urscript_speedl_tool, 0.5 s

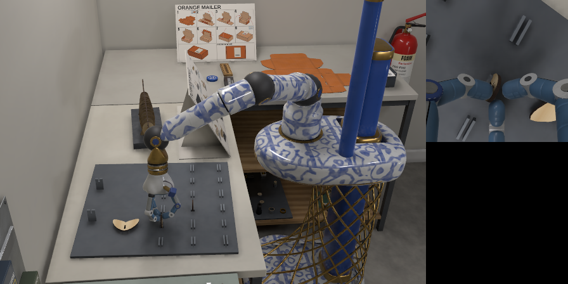R -152 989 1144, 2 96 -27, -100 1 -4, 14, tips 0 -14 133, 13 7 133, -13 7 132. Base. Camera 1030, 0 53 85, 100 -1 0

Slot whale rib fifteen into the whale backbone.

speedl(in_tool([-0.003, -0.001, 0.007, 0.00, 0.00, 0.00]), a=5)
rq_move(246)
set_thumb([0.000, 0.000, 0.000])
set_index([-0.014, -0.006, 0.001])
set_middle([0.001, -0.001, 0.000])
set_base([0.000, 0.000, 0.000])
